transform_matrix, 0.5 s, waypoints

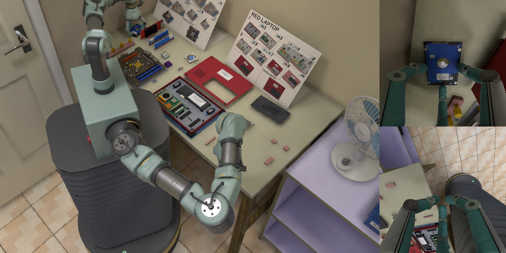R 346 -315 990, 0 0 -100, -92 39 0, 14, tips 0 -15 146, 13 7 146, -13 7 147. L 312 754 820, 0 0 -100, 94 -34 0, 61, tips 0 39 147, 35 -23 147, -29 -17 146. Base. Camera -47 -925 2136, 24 57 -79, 93 -37 1
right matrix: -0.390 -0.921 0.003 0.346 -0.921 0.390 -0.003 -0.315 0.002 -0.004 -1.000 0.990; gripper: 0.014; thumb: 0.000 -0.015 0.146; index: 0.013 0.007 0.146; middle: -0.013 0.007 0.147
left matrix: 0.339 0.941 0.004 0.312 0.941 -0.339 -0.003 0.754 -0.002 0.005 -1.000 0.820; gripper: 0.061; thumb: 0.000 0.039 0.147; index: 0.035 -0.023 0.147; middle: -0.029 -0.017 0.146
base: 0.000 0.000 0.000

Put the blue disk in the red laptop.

right matrix: -0.390 -0.921 0.003 0.346 -0.921 0.390 -0.003 -0.314 0.001 -0.004 -1.000 0.990; index: 0.013 0.008 0.147
left matrix: 0.337 0.941 0.001 0.309 0.941 -0.337 -0.004 0.754 -0.003 0.002 -1.000 0.849; gripper: 0.046; thumb: 0.000 0.030 0.145; index: 0.028 -0.016 0.145; middle: -0.024 -0.014 0.145
base: 0.000 0.000 0.001
